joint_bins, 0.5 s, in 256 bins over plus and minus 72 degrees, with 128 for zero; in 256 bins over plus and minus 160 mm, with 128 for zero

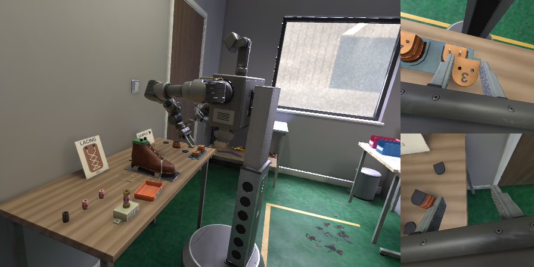R joints 93 55 -120 130 -31 -46 -58, 511 -256 157, 63 23 -74, 34 -94 0, 76. L joints 86 2 -118 94 -52 34 -165, 323 2 88, -64 -13 -76, -20 98 0, 43. Torso joints 805. Base. Camera -401 1191 544, 47 -84 -26, -85 -51 9

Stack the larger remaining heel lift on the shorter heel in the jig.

128 128 128 128 128 128 128 177 127 125 130 129 128 126 132 79 128 128 128 128
